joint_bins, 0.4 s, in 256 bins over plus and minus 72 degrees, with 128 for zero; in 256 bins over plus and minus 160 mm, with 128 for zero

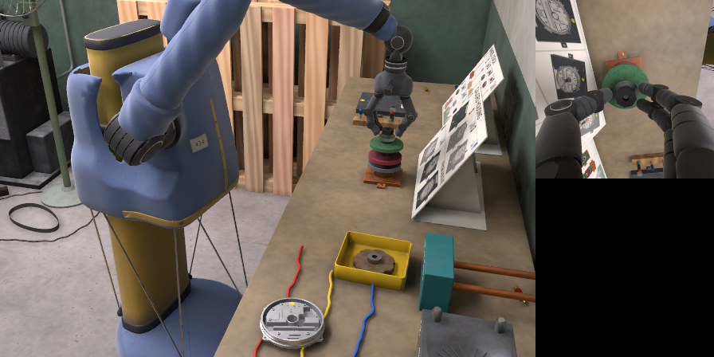R joints 145 -4 -122 95 -47 52 11, 654 215 165, -1 -1 -100, -100 -3 1, 41, tips 0 -32 176, 15 31 178, -15 32 178. Torso joints 455. Base. Camera 1079 -1311 820, -42 77 -47, 88 48 -1

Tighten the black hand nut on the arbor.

137 122 115 130 152 132 56 70 128 128 128 128 128 128 128 128 128 128 128 128 128
